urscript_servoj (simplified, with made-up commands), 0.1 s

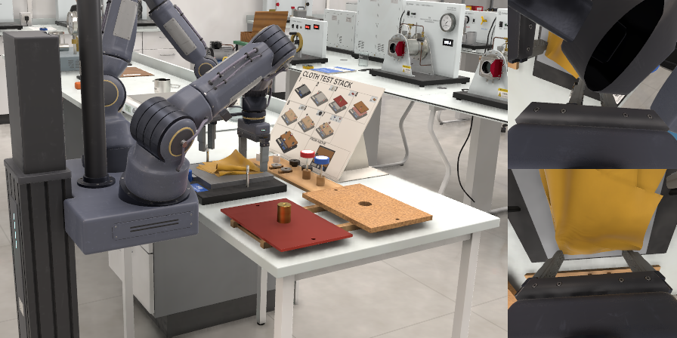R joints -19 69 31 76 -52 65 -112, 467 113 51, 0 -1 -100, 0 100 -1, 110. L joints -14 22 -9 125 -28 38 -42, 357 193 93, 1 0 -100, -94 -35 -1, 26. Torso joints 525. Base. Camera -486 -1532 593, 48 83 -28, 87 -50 2
right: servoj([-0.3328, 1.1972, 0.5395, 1.3227, -0.9045, 1.1431, -1.9477])
right: rq_move(0)
left: servoj([-0.2452, 0.3784, -0.1654, 2.1860, -0.4841, 0.6638, -0.7305])
left: rq_move(195)
set_torso([0.525])
set_base([0.000, 0.000, 0.0000])

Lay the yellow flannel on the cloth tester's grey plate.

right: servoj([-0.3341, 1.1996, 0.5370, 1.3226, -0.9067, 1.1420, -1.9460])
left: servoj([-0.2304, 0.3803, -0.1523, 2.1716, -0.4823, 0.6757, -0.7812])
